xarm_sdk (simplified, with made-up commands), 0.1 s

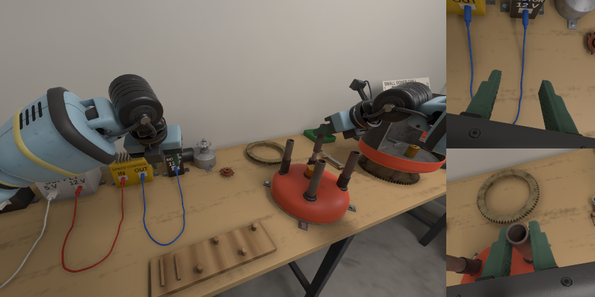R 757 -314 199, 72 26 -64, 34 -94 0, 21. L 636 148 166, 45 3 -89, 14 -99 4, 46. Base. Camera 245 -1 435, 86 -1 -50, -1 -100 0
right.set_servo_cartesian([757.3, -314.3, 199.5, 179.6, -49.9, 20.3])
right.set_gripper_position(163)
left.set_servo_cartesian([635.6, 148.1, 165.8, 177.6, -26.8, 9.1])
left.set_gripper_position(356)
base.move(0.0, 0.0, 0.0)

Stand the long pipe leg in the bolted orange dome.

right.set_servo_cartesian([757.2, -313.0, 195.3, 179.6, -49.9, 20.3])
right.set_gripper_position(1)
left.set_servo_cartesian([635.5, 148.1, 165.8, 177.6, -26.8, 9.1])
base.move(0.0, -0.1, 0.0)
